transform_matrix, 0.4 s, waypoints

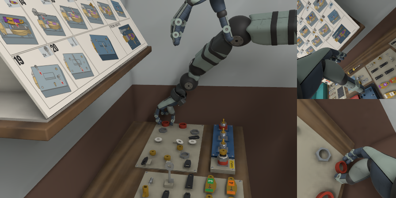R 591 -493 819, 0 0 -100, 94 -33 0, 39, tips 13 14 105, 20 65 105, 5 65 105, -8 34 56. L 487 21 1233, 0 0 -100, -100 0 0, 81, tips 13 10 103, 18 -89 104, 3 -89 105, -11 -90 102. Base. Camera 537 585 1320, 10 -93 -34, -99 -9 -6
right matrix: 0.329 0.944 0.002 0.591 0.944 -0.329 -0.003 -0.493 -0.002 0.003 -1.000 0.819; gripper: 0.039; thumb: 0.013 0.014 0.105; index: 0.020 0.065 0.105; middle: 0.005 0.065 0.105; ring: -0.008 0.034 0.056
left matrix: 0.000 -1.000 -0.002 0.487 -1.000 0.000 0.002 0.021 -0.002 0.002 -1.000 1.233; gripper: 0.081; thumb: 0.013 0.010 0.103; index: 0.018 -0.089 0.104; middle: 0.003 -0.089 0.105; ring: -0.011 -0.090 0.102
base: 0.000 0.000 0.000

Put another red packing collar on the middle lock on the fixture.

right gripper: 0.025; thumb: 0.013 0.020 0.105; index: 0.020 0.059 0.105; middle: 0.005 0.059 0.105; ring: -0.008 0.034 0.055
left matrix: 0.000 -1.000 -0.003 0.487 -1.000 0.000 0.002 0.021 -0.002 0.003 -1.000 1.233
